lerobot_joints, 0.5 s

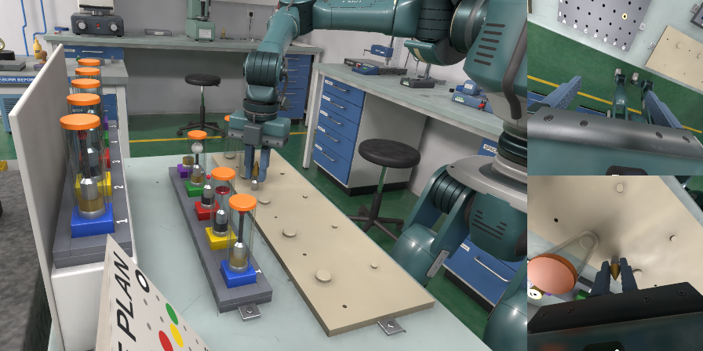R joints 86 57 -105 104 -97 73 8, 436 -279 898, -1 0 -100, -65 76 0, 18. L joints -26 130 41 117 126 -82 47, 370 251 1159, 0 0 -100, 0 -100 0, 110. Torso joints 440. Base. Camera 794 304 1213, -49 -76 -42, -86 51 8
{"right_j1.pos": 86.1, "right_j2.pos": 57.2, "right_j3.pos": -105.3, "right_j4.pos": 104.3, "right_j5.pos": -96.7, "right_j6.pos": 72.9, "right_j7.pos": 8.2, "right_grip.pos": 16, "left_j1.pos": -25.5, "left_j2.pos": 130.2, "left_j3.pos": 41.2, "left_j4.pos": 116.5, "left_j5.pos": 125.8, "left_j6.pos": -81.7, "left_j7.pos": 46.9, "left_grip.pos": 100, "t1.pos": 440.5, "forward.pos": 0.0, "left.pos": 0.0, "turn_left.pos": 0.0}

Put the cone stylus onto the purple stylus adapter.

{"right_j1.pos": 91.3, "right_j2.pos": 58.5, "right_j3.pos": -103.2, "right_j4.pos": 103.2, "right_j5.pos": -92.1, "right_j6.pos": 78.4, "right_j7.pos": -12.0, "right_grip.pos": 13, "left_j1.pos": -25.8, "left_j2.pos": 130.2, "left_j3.pos": 41.0, "left_j4.pos": 116.7, "left_j5.pos": 125.5, "left_j6.pos": -81.3, "left_j7.pos": 47.0, "left_grip.pos": 100, "t1.pos": 443.0, "forward.pos": 0.0, "left.pos": 0.0, "turn_left.pos": 0.0}
